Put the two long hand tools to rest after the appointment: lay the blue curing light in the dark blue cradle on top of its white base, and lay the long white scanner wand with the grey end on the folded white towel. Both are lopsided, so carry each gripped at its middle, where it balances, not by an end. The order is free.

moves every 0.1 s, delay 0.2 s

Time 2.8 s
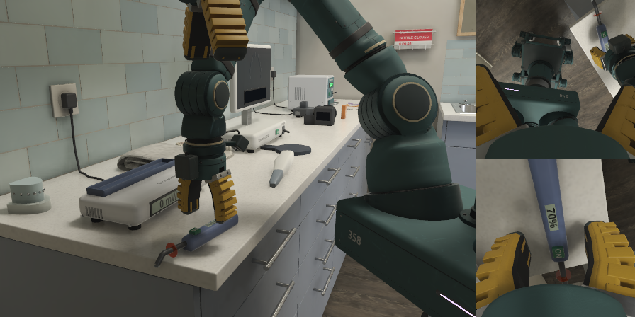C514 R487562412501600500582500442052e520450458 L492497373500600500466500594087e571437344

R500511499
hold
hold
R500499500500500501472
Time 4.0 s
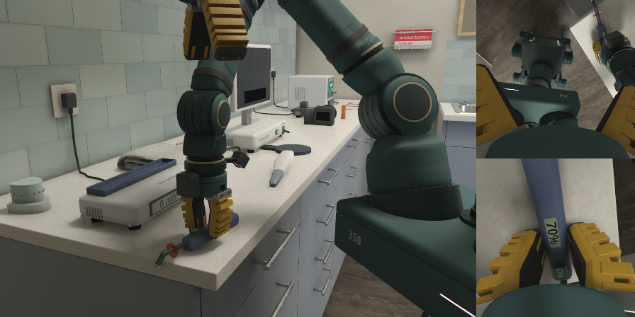C514 R487566413500600500582500442022e517452456 L493497373500600500466500594087e571437344

R483461524500497500500
R478460528500496500500
R476464532500496499500
R473470536500496499500
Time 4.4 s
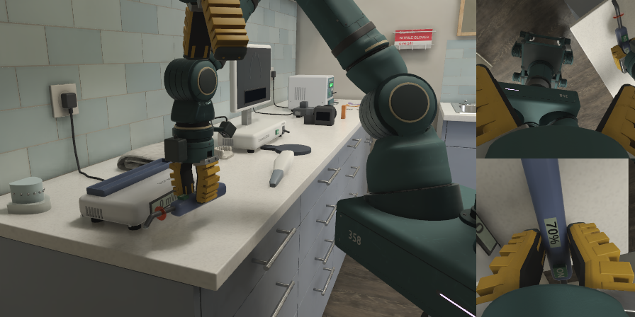C514 R480552421499600500583500445022e526447463 L493497373500600500466500594087e571437344

R471477538500496500500
R470487540500496500500
R469495542500496500500
R468502544501496500500
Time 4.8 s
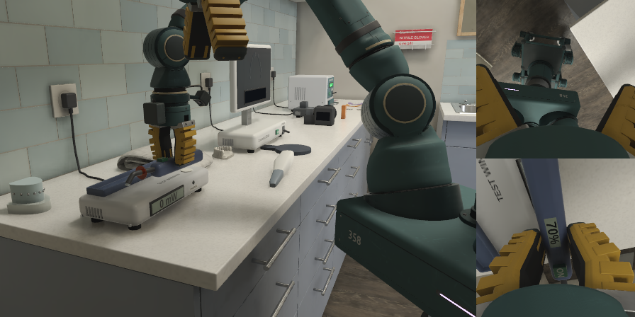C514 R467540439500600499587500450022e532446469 L493497373500600500466500594087e571437344

R468507543501496501500
R471512539500497501500
R474516535500497501500
R480517526
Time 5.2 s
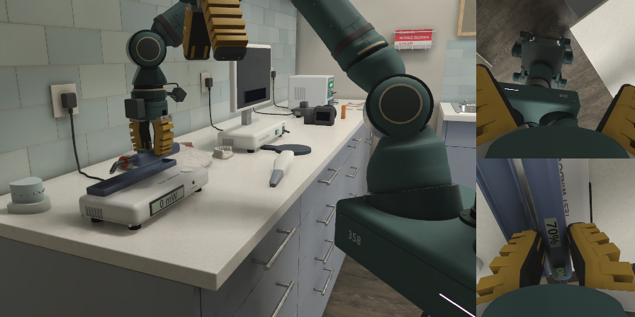C514 R456542455500600500589500455022e528450472 L492497373500600500466500594087e571437344

R486515518501499500500e487515509
R493508508
hold
R500501500
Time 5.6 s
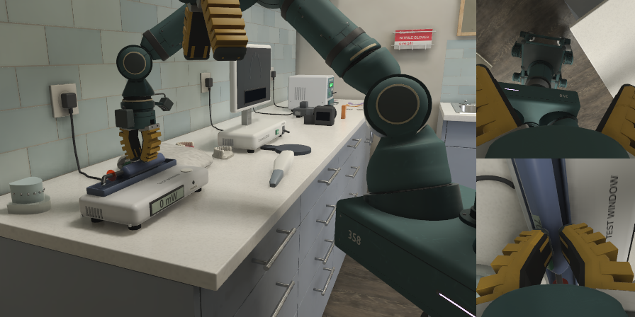C514 R448548465500600500590500457008e521457476 L492497373500600500466500594087e571437344

hold
R500500500500500500539
hold
hold
